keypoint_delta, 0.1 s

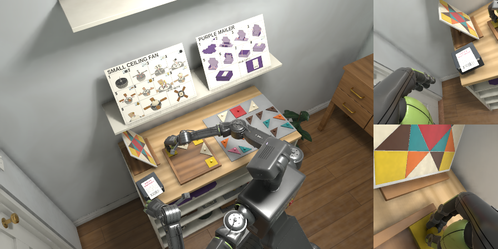R -176 1543 1009, -1 100 1, -83 -1 55, 6, tips 15 36 125, 24 56 126, 7 58 125, -10 42 58, -22 41 53. L -180 1277 507, 1 100 0, 72 -1 -70, 96, tips 15 12 123, 21 -106 124, 4 -106 125, -13 -107 122, -28 -104 102. Base. Camera 2400, -4 79 62, 100 5 0

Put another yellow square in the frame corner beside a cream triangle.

R500501500496501502504501497t501500500i500500501m500499500r500500500l500500500 B500500500
